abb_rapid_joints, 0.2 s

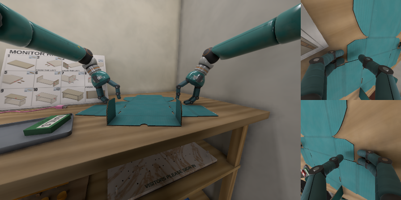R joints 109 55 -86 52 129 -71 106, 673 -190 25, 3 49 -87, -6 -87 -49, 34, tips 0 -27 146, 12 24 146, -12 24 146. L joints 110 43 -86 33 -49 77 -87, 698 159 26, 1 -50 -87, -8 -86 50, 34, tips 0 27 146, 12 -25 146, -12 -23 146. Torso joints 381. Base. Head -3 13. Camera 187 -4 136, 97 -5 -23, -5 -100 0
T_ROB_R: MoveAbsJ [109.1,55.2,-86.4,51.7,129.2,-71.0,106.3], vmax, fine, tool0;
T_ROB_R: g_MoveTo 33.7;
T_ROB_R: Set_thumb [0.0,-27.0,145.7];
T_ROB_R: Set_index [11.5,23.6,145.8];
T_ROB_R: Set_middle [-11.5,23.9,145.6];
T_ROB_L: MoveAbsJ [110.4,43.4,-85.8,32.8,-49.2,77.4,-86.7], vmax, fine, tool0;
T_ROB_L: g_MoveTo 34.1;
T_ROB_L: Set_thumb [0.0,27.1,145.6];
T_ROB_L: Set_index [11.5,-24.7,146.1];
T_ROB_L: Set_middle [-11.5,-23.4,145.7];
Set_torso [380.7];
Set_base [0.0,0.0,0.0];
Set_head [-2.7,13.1];

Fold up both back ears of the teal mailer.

T_ROB_R: MoveAbsJ [108.7,54.6,-86.2,51.1,129.6,-71.0,106.1], vmax, fine, tool0;
T_ROB_R: g_MoveTo 37.6;
T_ROB_R: Set_thumb [0.0,-27.3,145.8];
T_ROB_R: Set_index [11.5,27.6,146.8];
T_ROB_R: Set_middle [-11.5,27.5,147.6];
T_ROB_L: MoveAbsJ [110.3,43.0,-85.7,32.4,-49.2,77.4,-86.8], vmax, fine, tool0;
T_ROB_L: g_MoveTo 37.1;
T_ROB_L: Set_thumb [0.0,26.6,145.2];
T_ROB_L: Set_index [11.5,-26.0,147.0];
T_ROB_L: Set_middle [-11.5,-26.9,146.7];
